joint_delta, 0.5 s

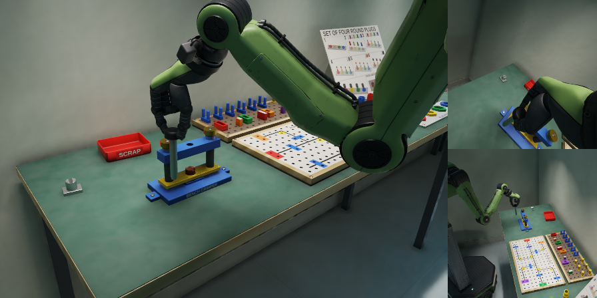R joints 8 13 123 -96 21, 483 -238 931, 0 0 -100, 94 -33 0, 14, tips 15 26 124, 16 65 125, 6 45 63, -10 43 56. Torso joints 748. Base. Camera 208 303 1174, 28 -86 -42, -95 -32 2

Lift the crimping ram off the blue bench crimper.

R439393450633326486t501514497i501487496m500500500r500499501 B500500500
